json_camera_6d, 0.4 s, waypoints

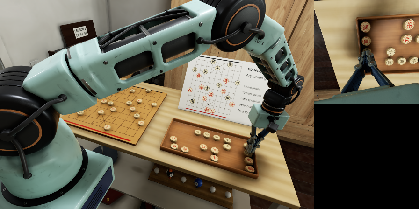R 363 166 673, -6 83 56, -99 -12 8, 0. Base. Camera 1306, 6 -83 -55
{"arm": {"position": [0.363, 0.166, 0.673], "rotation": [-0.130, 0.547, -0.827, -0.990, -0.119, 0.077], "gripper": 0.000}, "base": [0.000, 0.000, 0.000]}

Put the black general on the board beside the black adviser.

{"arm": {"position": [0.360, 0.176, 0.681], "rotation": [-0.131, 0.548, -0.826, -0.990, -0.120, 0.077], "gripper": 0.000}, "base": [0.000, 0.000, 0.000]}
